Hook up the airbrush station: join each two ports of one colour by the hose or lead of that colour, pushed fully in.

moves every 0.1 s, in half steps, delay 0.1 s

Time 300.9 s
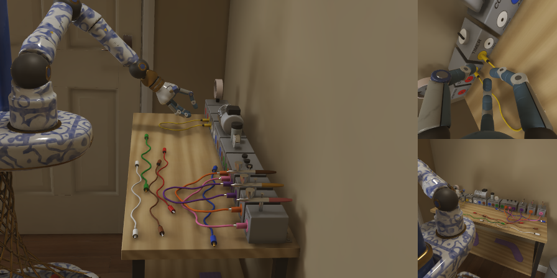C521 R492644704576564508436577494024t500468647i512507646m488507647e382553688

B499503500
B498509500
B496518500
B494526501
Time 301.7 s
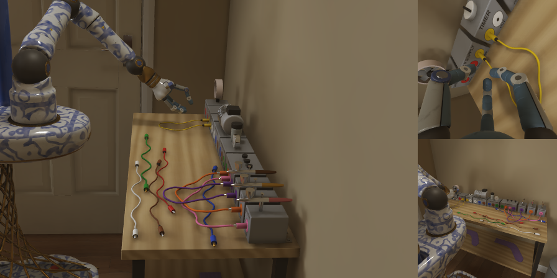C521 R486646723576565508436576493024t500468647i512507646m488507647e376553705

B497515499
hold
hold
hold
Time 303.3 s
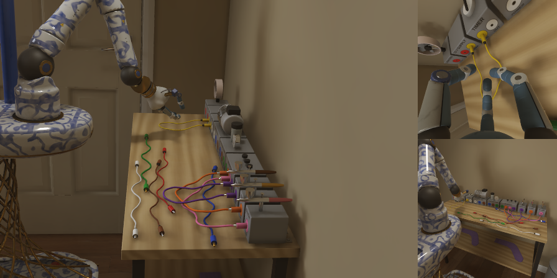C521 R480645695563564544448577462024t500468647i512506646m488507647e404530676

R495502417502462502500
R493502417500462502500
R493504417500460500500
R495504417500460500500
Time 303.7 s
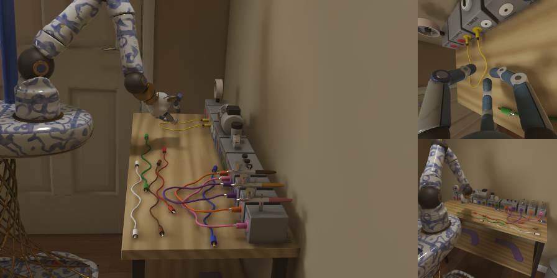C521 R478644679547564560461577449024t500468647i512506646m488507647e416531662

R495504417500462502500
R495504417500462502500
R495504417502460500500
R495504417502462500500
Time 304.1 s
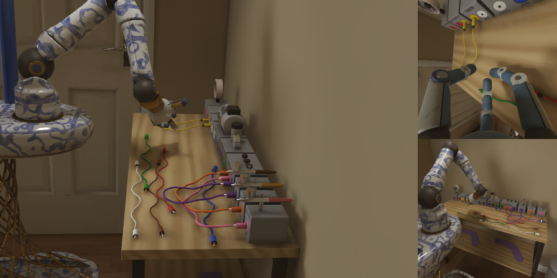C521 R476644662528564571476576440024t500468647i512506646m488507647e426536651

R493510421500462500500
R494516425500462500500
R495522427500464500500
R494528431500466500500
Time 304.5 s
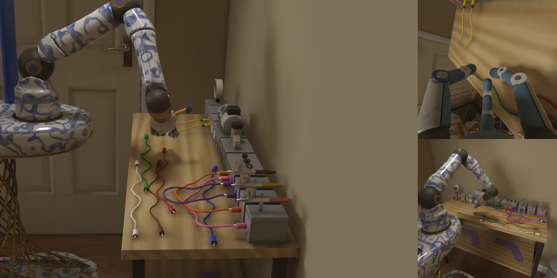C521 R474647646506564576494577436024t500468647i512506646m488507647e435545640

R494528443500472500500
R495524456500480500500
R497516475500490500500
hold
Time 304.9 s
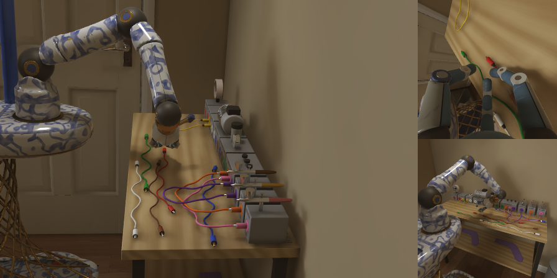C521 R473652635492564576506576436024t500468647i512506646m488507647e441555632

hold
hold
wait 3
R499500496
hold
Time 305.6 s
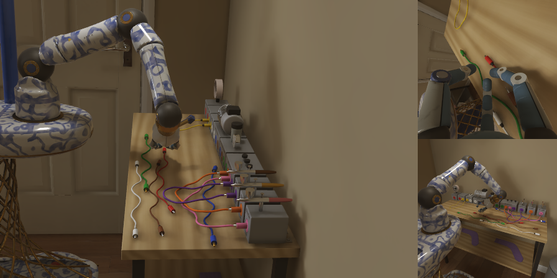C521 R473652635492565576506576436024t500468647i512506646m488507647e442556631

hold
hold
R499516514500502500500e502504537
R500530531500506500500e505510544
R499538533500508500500
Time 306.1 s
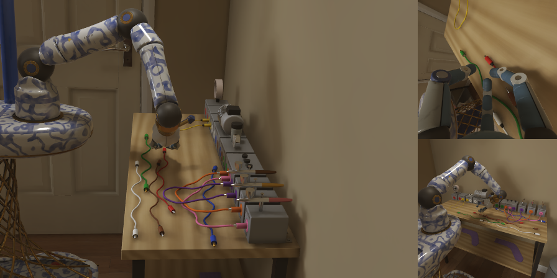C521 R473653636492565576506576436024t500468647i512506646m488507647e442557632

R499538524500506500500
R499534512
R499526504500502498500
R498514500
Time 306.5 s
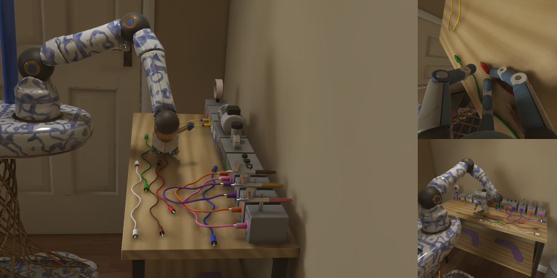C521 R473661642495564576503576436024t500468647i512506646m488507647e444561635

R498506498500500500500
Ri499501500m501500500
Ri499502501m501501501
Ri499504501
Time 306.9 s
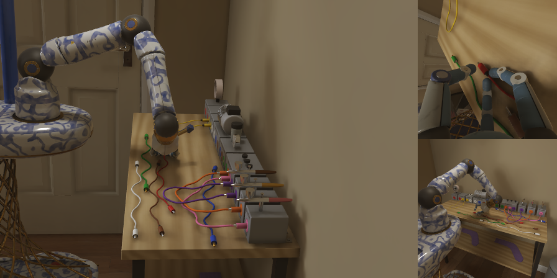C521 R473662642496564576503576436023t500468647i512505646m488506646e444561635

R500500502i499505501m501502501
R501498504i499506501m501503500
R501500504i500506501m500502500
R500506500i502504501m499500499
Ri504501502m499499500
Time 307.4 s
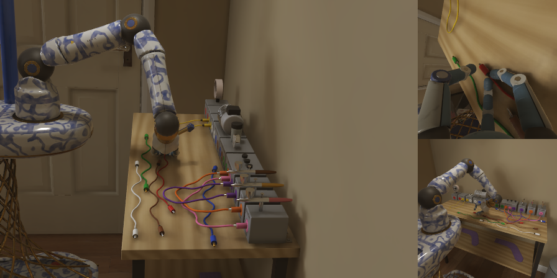C521 R474661643496565576503576436023t500468647i510509646m489508647e444560635

Ri507500502m499498500
Ri509500503
Ri509501503m499499500
Ri506503502
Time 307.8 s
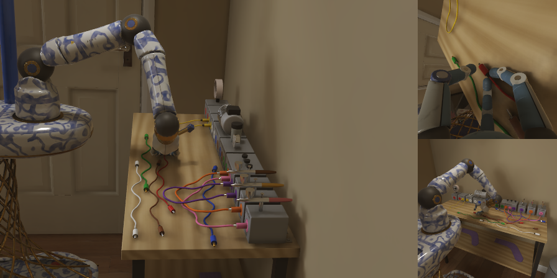C521 R474662643496564576503576436024t500468647i514505647m488506647e444561635

Ri501505501m500501500
Ri497504500m507497499
Ri485498497
hold
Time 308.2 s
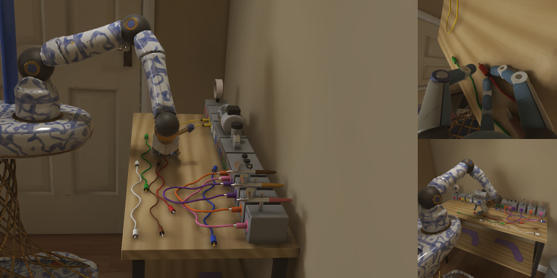C521 R474662643496564576503576436025t500468647i516505647m489506647e444561635

hold
Ri490499497m506499497
Rm510499495
Rm513499494
